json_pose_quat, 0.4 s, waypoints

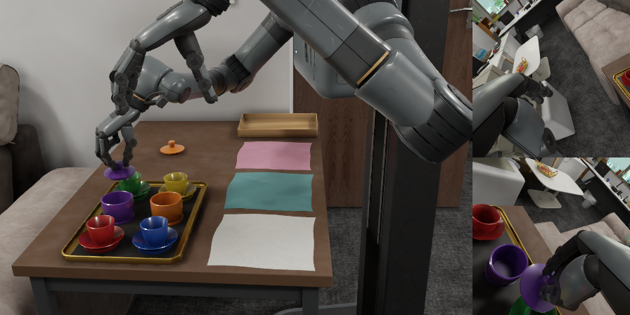R 569 -8 115, 1 0 -100, 95 31 1, 12, tips 16 31 124, 25 61 125, 6 58 124, -14 43 56. L 416 442 388, 0 0 -100, -100 0 0, 96, tips 17 13 122, 29 -106 123, 6 -107 125, -18 -107 121. Base. Camera 377 1150 584, -7 -92 -38, -99 9 -4
{"right": {"position": [0.569, -0.008, 0.115], "rotation": [0.003, 0.588, 0.809, 0.003], "gripper": 0.012, "thumb": [0.016, 0.031, 0.124], "index": [0.025, 0.061, 0.125], "middle": [0.006, 0.058, 0.124], "ring": [-0.014, 0.043, 0.056]}, "left": {"position": [0.416, 0.442, 0.388], "rotation": [0.000, -0.707, 0.707, 0.000], "gripper": 0.096, "thumb": [0.017, 0.013, 0.122], "index": [0.029, -0.106, 0.123], "middle": [0.006, -0.107, 0.125], "ring": [-0.018, -0.107, 0.121]}, "base": [0.000, 0.000, 0.000]}

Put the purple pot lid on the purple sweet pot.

{"right": {"position": [0.570, 0.057, 0.114], "rotation": [0.000, 0.548, 0.836, 0.004], "gripper": 0.000, "thumb": [0.018, 0.043, 0.121], "index": [0.024, 0.053, 0.122], "middle": [0.006, 0.054, 0.123], "ring": [-0.013, 0.042, 0.057]}, "left": {"position": [0.415, 0.442, 0.389]}}
